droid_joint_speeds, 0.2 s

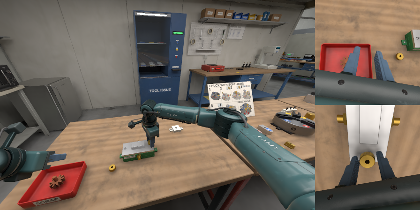R joints 83 19 -87 78 -98 89 -47, 523 -67 73, 1 0 -100, 96 27 1, 36. L joints 71 84 -71 136 -120 60 47, 437 285 166, 65 -14 -75, -21 -98 0, 30. Torso joints 350. Base. Camera 119 -19 507, 87 -19 -46, -21 -98 0

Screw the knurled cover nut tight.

[0.04, 0.01, -0.06, 0.01, 0.05, -0.05, -2.01, 0.67, 0.00, 0.00, 0.00, 0.00, 0.00, -0.01, 0.00, 0.73, 0.000, 0.000, 0.000, 0.00]
